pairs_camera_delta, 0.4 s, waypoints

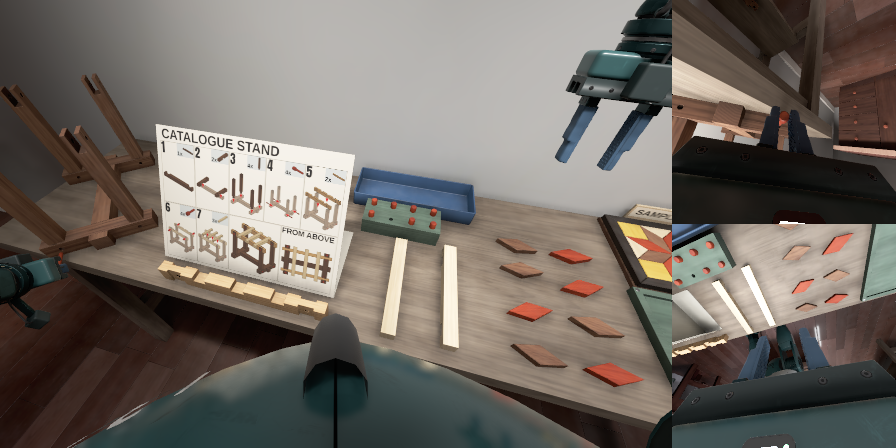R 348 -94 384, -9 83 56, 94 25 -22, 43. L -625 105 617, -31 1 95, -90 32 -29, 13. Base. Head 0 48. Camera 1351, 0 -67 -74

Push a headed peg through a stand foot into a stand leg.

R: position x=-1 y=+0 z=+0 rotation rx=+0.1 ry=-0.3 rz=-0.3 | L: position x=-2 y=-2 z=+2 rotation rx=+0.1 ry=+0.0 rz=-0.1 grip=-13 | base forward=+0 left=+0 turn_left=+0.0 | head pan=-0.1 tilt=-0.1
